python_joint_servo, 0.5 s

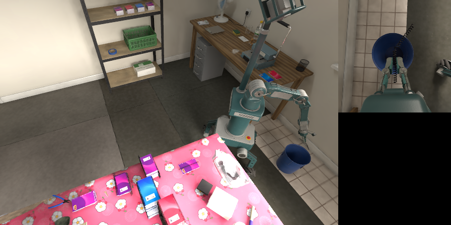R joints -14 95 60 -82 30 -47, 635 50 471, 42 -41 -81, -70 -72 1, 7. Base. Camera -310 -1247 1990, -19 63 -76, 96 30 1
arm.servo_j([-0.244, 1.654, 1.043, -1.433, 0.532, -0.816])
arm.gripper.move(0.007)
base.move(0.000, 0.000, 0.000)

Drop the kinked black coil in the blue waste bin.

arm.servo_j([-0.264, 1.766, 0.875, -1.364, 0.535, -0.912])
arm.gripper.move(0.000)
base.move(0.000, 0.000, 0.001)
